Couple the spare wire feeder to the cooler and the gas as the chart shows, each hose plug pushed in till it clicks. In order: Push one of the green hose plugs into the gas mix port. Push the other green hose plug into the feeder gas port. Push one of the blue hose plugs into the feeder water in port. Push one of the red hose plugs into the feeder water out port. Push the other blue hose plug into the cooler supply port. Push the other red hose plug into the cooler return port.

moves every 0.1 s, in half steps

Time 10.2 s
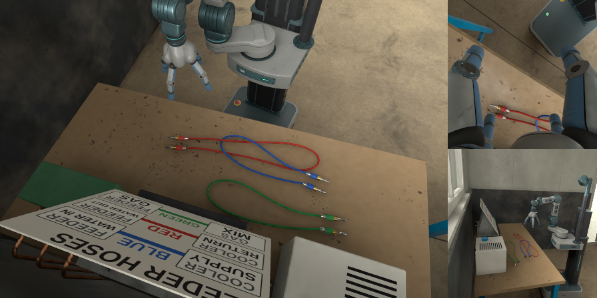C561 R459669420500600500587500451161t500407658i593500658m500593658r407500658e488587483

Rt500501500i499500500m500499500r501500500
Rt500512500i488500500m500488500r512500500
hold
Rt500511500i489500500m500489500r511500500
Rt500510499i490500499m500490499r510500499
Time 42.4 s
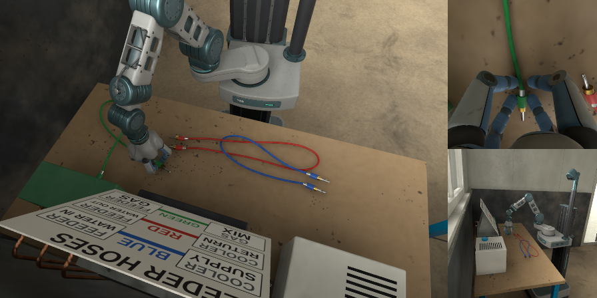C561 R430698354500600500599500511028t500477657i525500657m500524658r475500657e457586400

R500500500t500505500i496500500m500499500r499500500
Rt500505500i496500500r499500500
Rt500505500i496500500m500500499
Rt500505500i496500500
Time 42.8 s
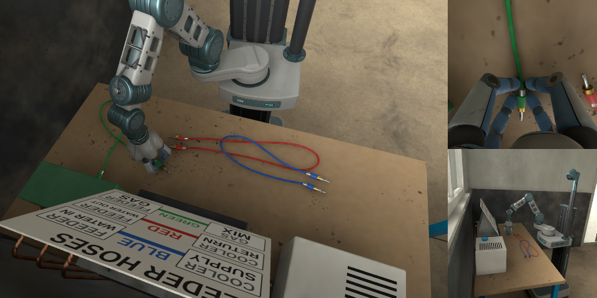C561 R430698354500600500599500511023t500482658i520500657m500524658r474500658e457586400

Rt500506500i496500500
Rt500506500i495500500
Rt500506499i495500500
Rt500507499i495500500
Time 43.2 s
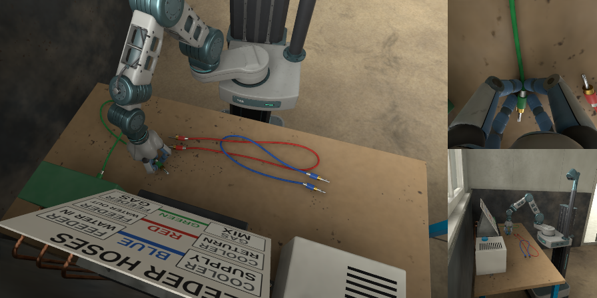C561 R430698354500600500599500511019t500486659i517500658m500525658r474500658e457586400

Rt500502499i494500500
Ri493500499
Rt500505498i496500498m500498500r502500500
Rt500514494i484500491m500486494r514500494
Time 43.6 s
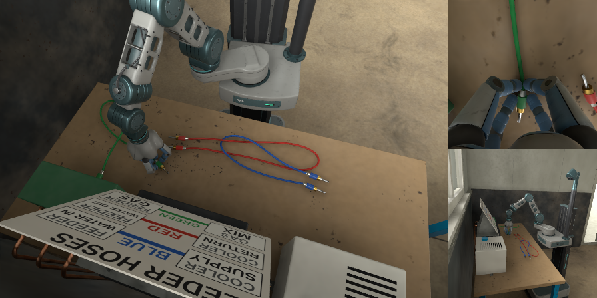C561 R430698354500600500599500511019t500486659i516500659m500524658r474500658e457585400

Rt500521488i472500482m500474486r526500487
Rt500527483i464500474m500467479r533500480
hold
Rm500469481
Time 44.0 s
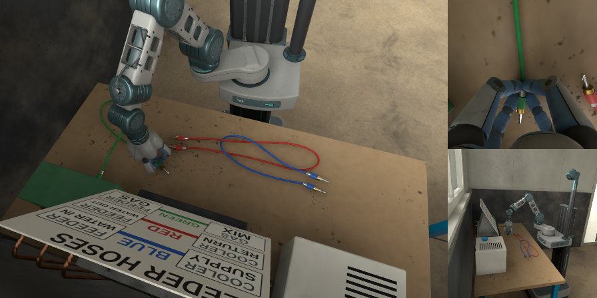C561 R430698354500600500599500511014t500488659i514500658m500521656r479500656e457586400

hold
Rr529500482
hold
R502496500500502500500
R506484497500506500500i466500475
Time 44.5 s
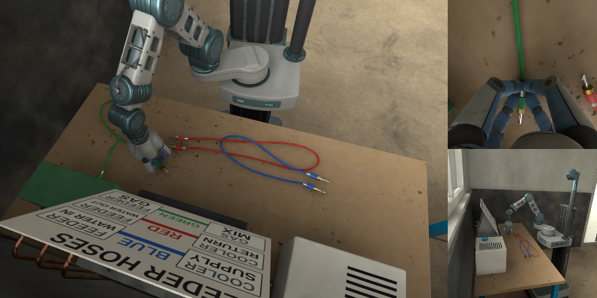C561 R430698354500600500599500510013t500488658i514500658m500520656r479500656e458585400

R509466493500510500500
R513450489500516500500
R518446482500524500500
R526452475500534498500
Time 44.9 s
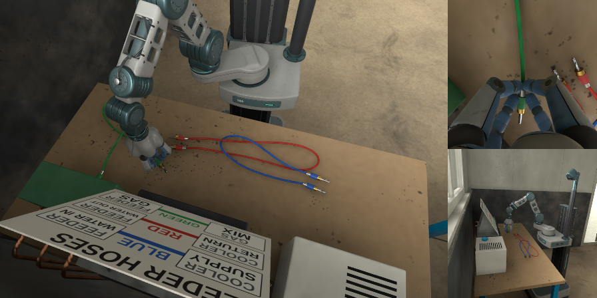C561 R432689352499600500600501499013t500488658i514500658m500520656r479500656e461582403

R533462468500544498500
R538474464502548500500
R540486464502550500500
R540496464500552500500
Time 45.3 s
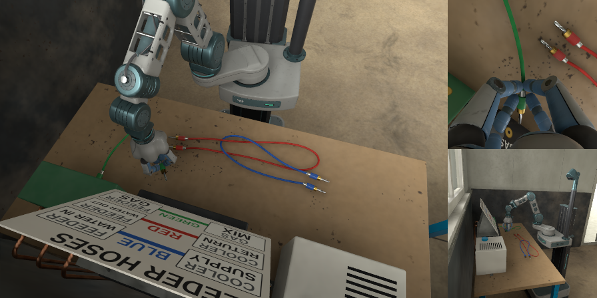C561 R440683344500600500594500466013t500489658i514500658m500520656r479500656e466581400

R541500466500552500500
R540504464500552500500
R538508464500550498500
R535510466500546498500
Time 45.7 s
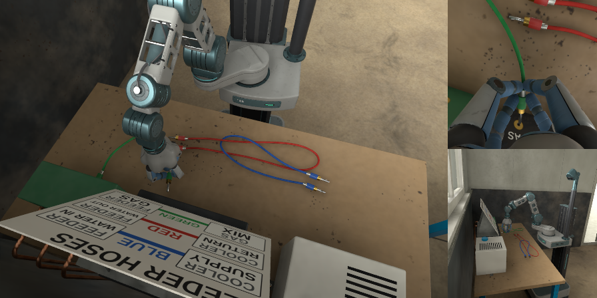C561 R448684337500600500574500433013t500489658i515500658m500520656r479500656e470581395

R529516471500538500500t500525484
R526524475500532500500
R518526480500524500500
R513522487500516500500
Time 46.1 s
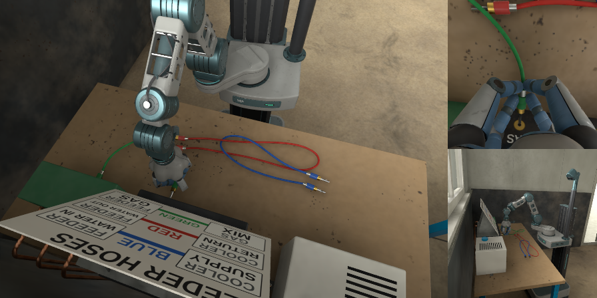C561 R453688332500600501556500417013t500489658i515500658m500520656r479500656e471582388

R507514491498510500500
hold
hold
hold
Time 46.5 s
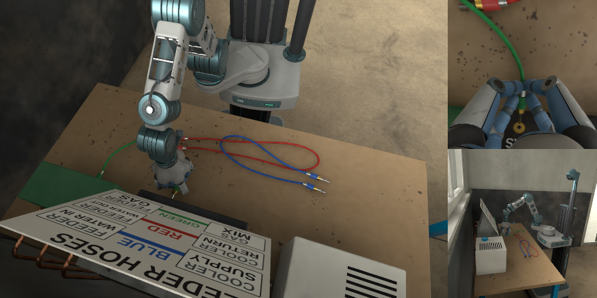C561 R454690331500600500553500415012t500489658i515500658m500521656r479500656e472583387

R500502498
R499502494
R497502490
R497500490e493508495
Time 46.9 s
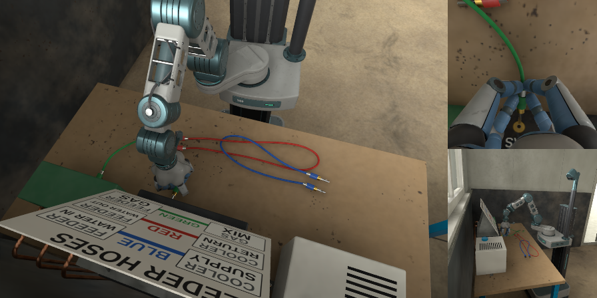C561 R454690329500600500553500415012t500489658i515500658m500521656r479500656e471583386

R497500490
R497500492
R497500490
R497500490
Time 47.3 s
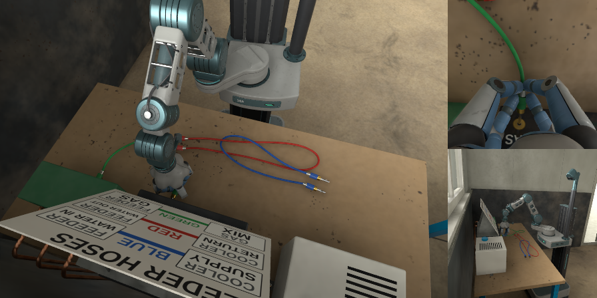C561 R453690327500600500553500415012t500490658i515500658m500521656r479500656e471585385

R497496492500502500500
R499492494
R499490494500504500500
R497490494500506500500
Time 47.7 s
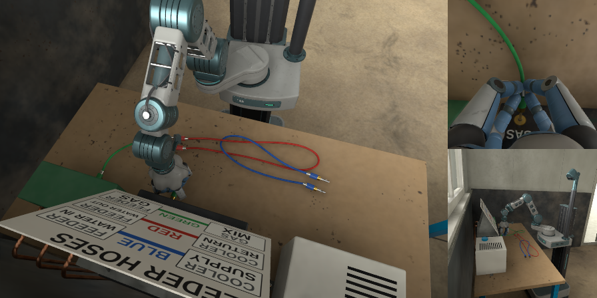C561 R453688326500600500551500414009t500490657i515500658m500518655r483500654e471585384

R499492492500508500500m500472482
R499496490500508500500r525500484
R497498490500508500500
R495500488
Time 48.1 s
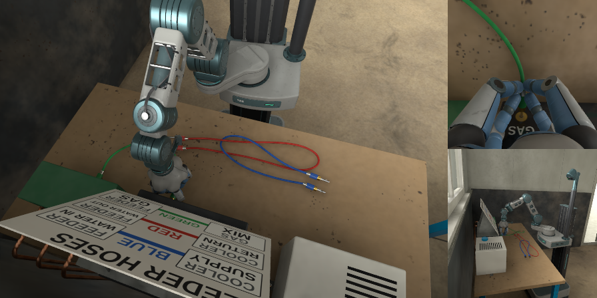C561 R453688325500600501546500411009t500490657i515500658m500518655r483500654e471585383

R495500486
R494500484
R494500484
hold
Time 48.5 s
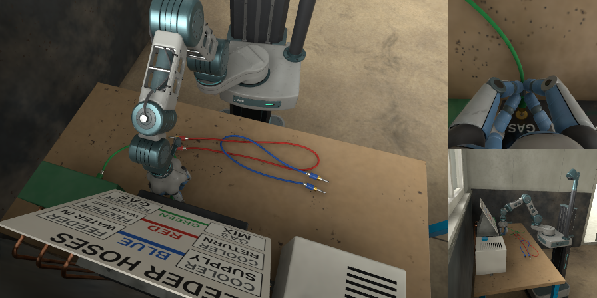C561 R452688323501600501546501411009t500490657i515500658m500518655r483500654e470586382

hold
R498500496
R500500502t500517489i472500481m500478487r520500488
Rt500501496i491500492m500492496r507500497
R500500502t500488500i507500498m500505501r494500502
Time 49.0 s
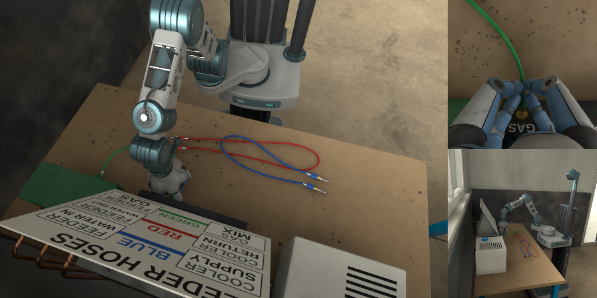C561 R452688323500600500546500411010t500489657i515500658m500519655r483500655e471585382

R500500504t500485500i511500499m500507502r492500503
R502502504t500484502m500508503r491500503
R503506508494500503500t500492501m500507503r492500503
R505508514490502503500t500504501i497500501m500499502r497500502
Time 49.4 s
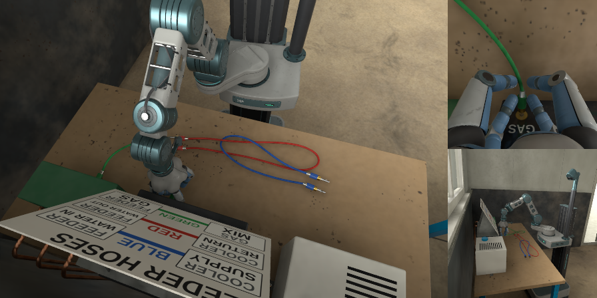C561 R453688324499600499546499411033t500474657i525500657m500526658r474500658e471585384

R506508521486502503500t500509500i496500500m500495500r500500501
R506510521484502506500t500505500i495500500m500493499r502500499
R506510517486502505500t500505500i495500500m500493499
R505506514492502503500t500499500i499500500m500497499r504500499
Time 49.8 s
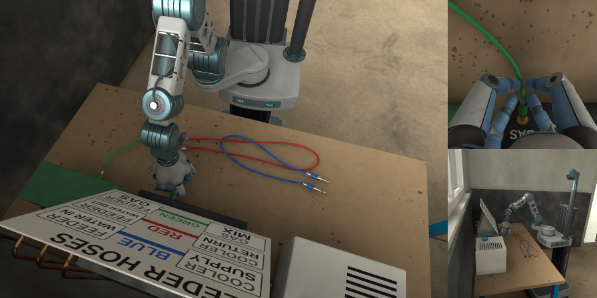C561 R453690327496599488545491411020t500483657i520500657m500521658r474500658e472582391

R505504510t500505498i491500496m500490495r512500496
R502502504t500511494i481500489m500479488r523500489
R500502496t500517490i472500482m500470481r531500482
R497500488i474500483r524500485
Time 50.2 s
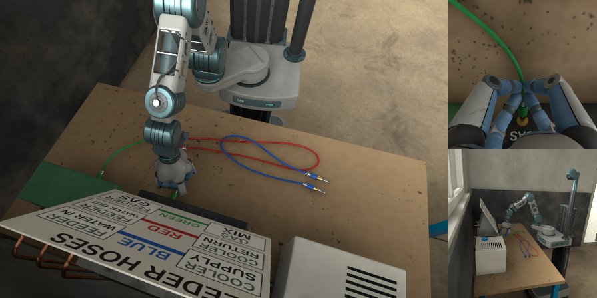C561 R454690328495599487545491411010t500487655i514500655m500516655r487500653e472582391

R496498482i476500484m500474484r520500487
R494498479498500500500i477500485m500475485r519500488
R493498473m500476485
R491498469
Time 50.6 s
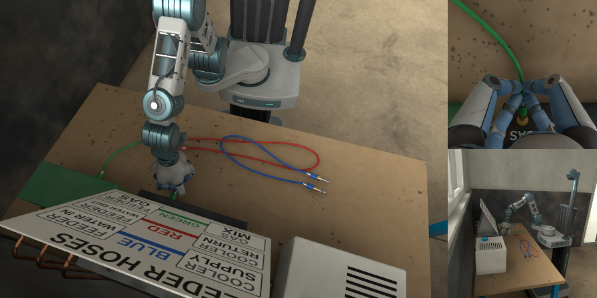C561 R453690327496599489545492411009t500487655i514500655m500515655r487500653e472582389

R488498465t500514492
R488498461i478500486
R491500471
Rm500477486r518500489
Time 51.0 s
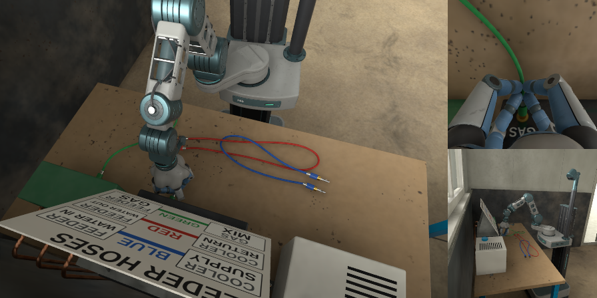C561 R453690324496599489545492411009t500487655i514500655m500515655r487500653e471583387

hold
hold
R497500488t500511493i481500488m500480488r515500491
R500498498t500500499i495500496m500494496r502500498
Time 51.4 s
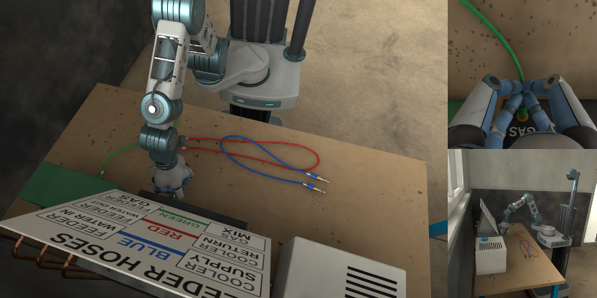C561 R453690325496599488545491411009t500487655i514500655m500515655r487500653e471583387

R505490512t500486502i511500501m500510501r487500503
R510478523t500482503i517500503m500516503r481500505
R517462528500498500500t500479504i520500504m500518503r479500505
R527450527500492500500t500485502i512500503m500511502r488500503
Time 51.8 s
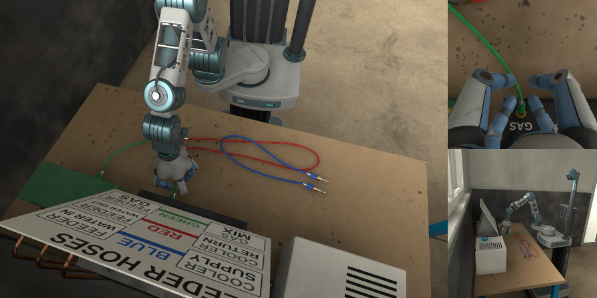C561 R455684329495599487546490412043t500469658i530500657m500530657r470500658e473580394

R550456517502482498500t500496501i505500501r496500501
R575466508504472498500t500501500m500501500
R597478502506462499500t500504500m500499500
R609484501506456499500
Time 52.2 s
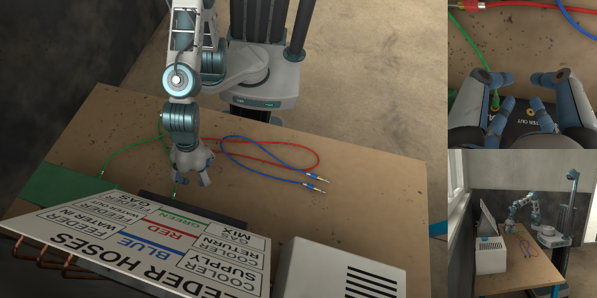C561 R472678331499599488564492424046t500468658i532500658m500532658r468500658e479577400

R621488500506452499500
R629492499506448499500
R632496496506446499500
R633500498506446501500
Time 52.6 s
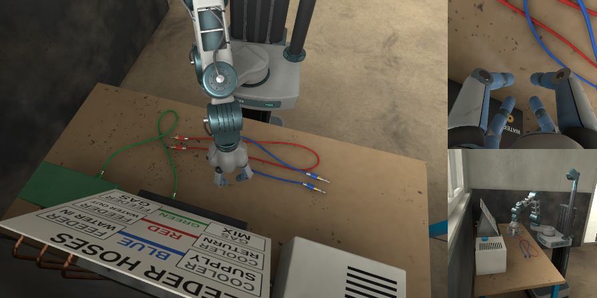C561 R499676331502600493588495453044t500468658i532500658m500531658r468500658e486577399

R632504496504448502500
R633510498504448502500
R631514498504448502500
R629518499504448502500e557514450
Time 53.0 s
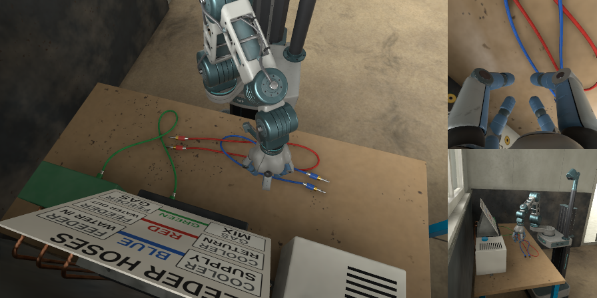C561 R527678330502600497599498489044t500468658i532500658m500531658r468500658e496577390

R622518497504452502500e559518452
R612518498504456502500
R596516498502462502500
R578512498500470502500
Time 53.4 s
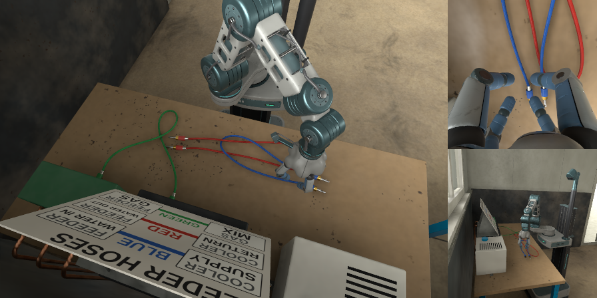C561 R549682330500600500598500520044t500468658i532500658m500531658r468500658e510581381

R554508500500478500500
R536506500500484500500
R516504500
R506500499
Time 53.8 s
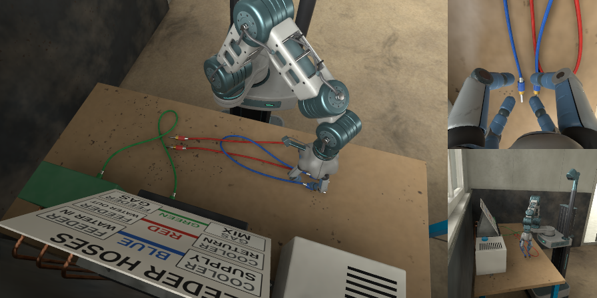C561 R556683330500600500596500529044t500468658i532500658m500531658r468500658e516583378

hold
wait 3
R498500500
hold
R498500498
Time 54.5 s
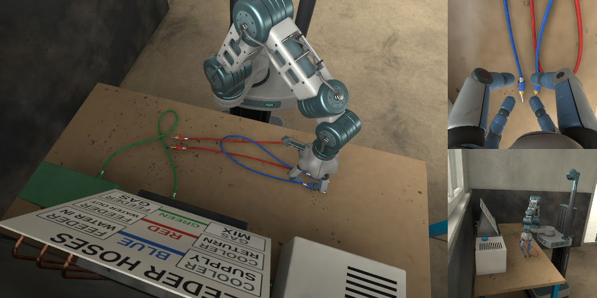C561 R555683330500600500596500529044t500468658i532500658m500531658r468500658e515582378

hold
hold
hold
R502514500
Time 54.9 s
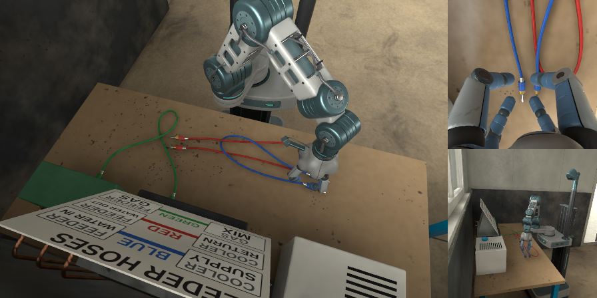C561 R555683330500600500596500529044t500468658i532500658m500531658r468500658e515582378

R504528498500498500500
R504542498
R504550498500498500500
R502548498
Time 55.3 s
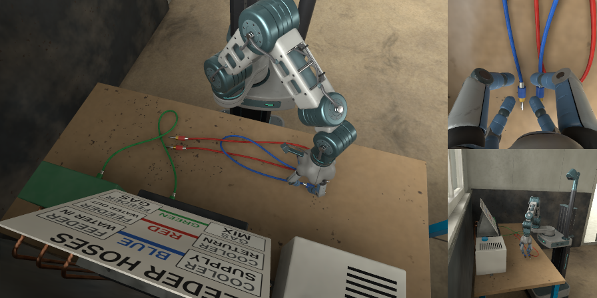C561 R556692329500600500595500530044t500468658i532500658m500531658r468500658e518585375

R502542498i499500500
R500530500
R500522500
hold
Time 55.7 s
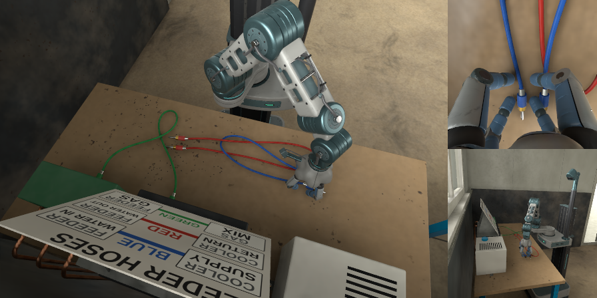C561 R556698329500600500595500530044t500469658i531500658m500531658r468500658e521587372

hold
Rt500506500i494500500m500495500r506500500
hold
Rt500506500i494500500m500495500r506500500
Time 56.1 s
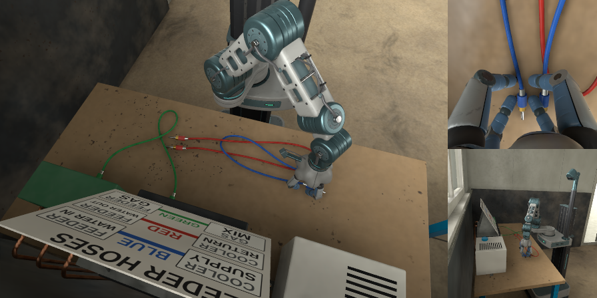C561 R556698329500600500595500530035t500473658i527500658m500528658r473500658e521587372

Rt500506500i494500500m500494500r506500500
Rt500506500i494500500m500495500r506500500
Rt500506500i494500500m500494500r506500500
Rt500506499i494500499m500500499r501500499
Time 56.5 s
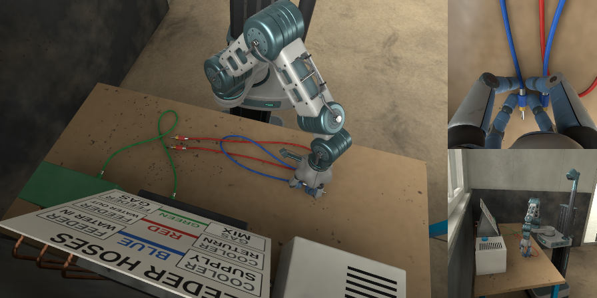C561 R556698329500600500595500530025t500480658i520500658m500524658r477500659e521587372

Rt500506499i494500499m500500499
Rt500506500i494500500r500500499
Rt500505500
Rt500506500i495500500
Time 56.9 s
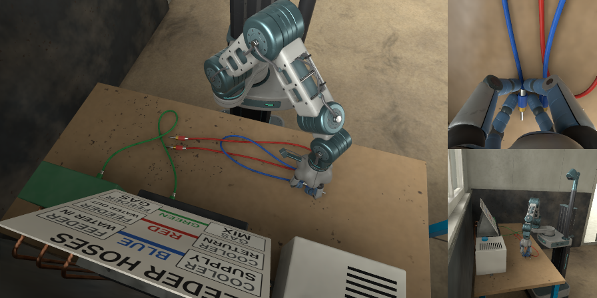C561 R556698329500600500595500530022t500484659i516500658m500525658r476500658e521587372

Rt500501499i494500499
Ri493500499
R500504502i492500499
Rt500508497i490500495m500492497r508500497
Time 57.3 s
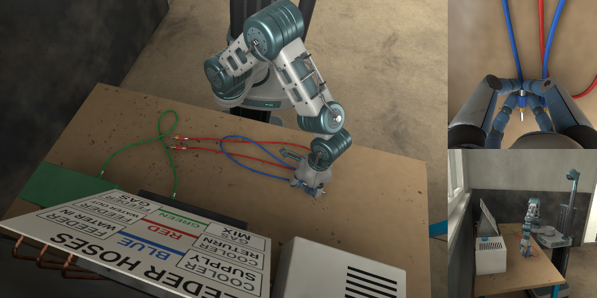C561 R556698329500600500595500530022t500484658i514500659m500525658r476500658e521587372

Rt500517492i478500487m500480491r521500490
Rt500524486i468500476m500469482r532500481
Rt500525484i466500474m500469480r533500479
Rt500525485m500471482
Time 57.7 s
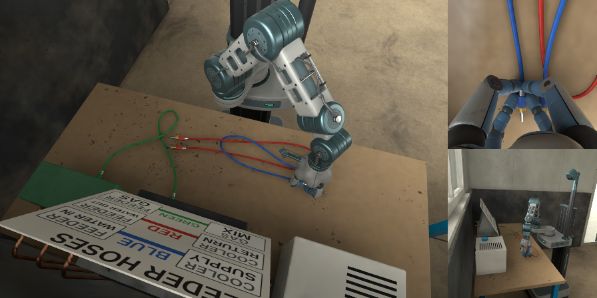C561 R556698329500600500595500530015t500486657i512500658m500520656r478500657e521587372

Ri467500475
Rr532500480
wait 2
R496490496500504500500
R489474495500508500500
